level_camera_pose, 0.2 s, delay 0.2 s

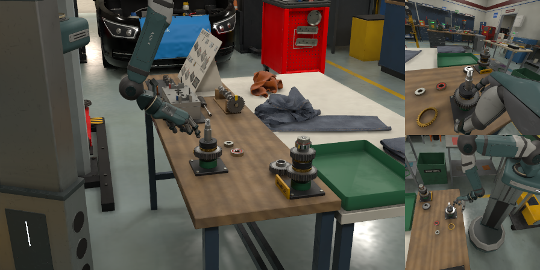R -62 573 1509, 28 84 46, 86 0 -51, 50, tips 16 2 125, 15 91 125, 6 43 73. Base. Camera 698, -1 36 93, 100 2 0
R484643627528584546586500449050t500500500i500500500m500500500 B500500500

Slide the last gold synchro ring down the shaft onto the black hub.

R488650644518585549593500464050m500500501
